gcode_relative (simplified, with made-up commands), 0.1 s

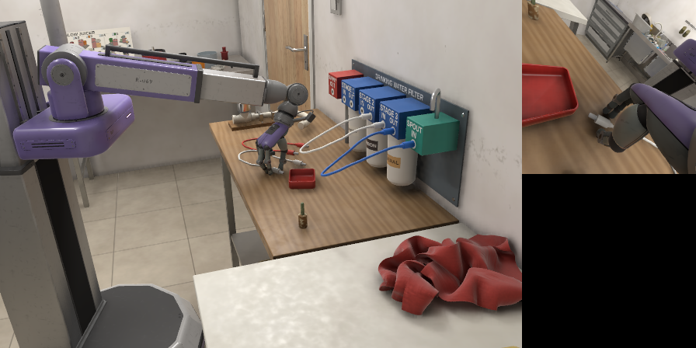R 592 61 815, 4 -5 -100, -77 -63 0, 29, tips 15 25 122, 24 70 123, 6 70 123, -9 32 78, -19 32 71. Base. Camera 683 -1296 1415, -9 91 -41, 100 7 -6

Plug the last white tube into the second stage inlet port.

G91 G1 X0.0 Y0.0 Z0.0 A0.0 B0.0 C0.0 S22.2
M100 (thumb) 0.1 2.5 0.0
M100 (index) 0.0 -2.4 0.0
M100 (middle) 0.1 -2.0 -0.1
